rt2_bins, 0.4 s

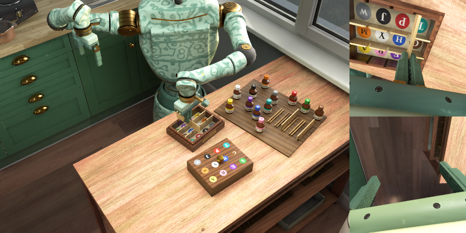R 362 -393 329, -1 1 -100, 74 67 0, 110. L 552 -6 108, -1 1 -100, 65 -76 -1, 2. Base. Camera 1656 -99 1237, -71 2 -71, 7 100 -4

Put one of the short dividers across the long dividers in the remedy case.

0 128 128 128 128 128 128 0 128 129 106 128 128 128 255 128 128 128
